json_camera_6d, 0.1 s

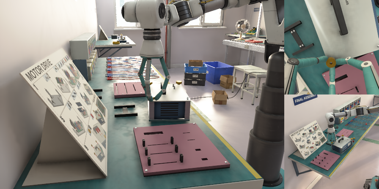R 35 10 803, 1 95 32, 66 23 -71, 18, tips 0 -17 198, 8 13 198, -12 9 198. Base. Camera 361, -1 -95 -32
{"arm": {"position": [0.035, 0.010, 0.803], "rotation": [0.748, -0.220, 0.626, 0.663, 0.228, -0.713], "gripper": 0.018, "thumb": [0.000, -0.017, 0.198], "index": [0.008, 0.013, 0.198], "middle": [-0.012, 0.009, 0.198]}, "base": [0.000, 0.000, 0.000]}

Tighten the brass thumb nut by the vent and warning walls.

{"arm": {"position": [0.035, 0.010, 0.804], "rotation": [0.749, -0.220, 0.625, 0.662, 0.230, -0.713], "gripper": 0.004, "thumb": [0.000, 0.000, 0.193], "index": [-0.012, 0.004, 0.190], "middle": [0.004, -0.012, 0.189]}, "base": [0.000, 0.000, 0.000]}
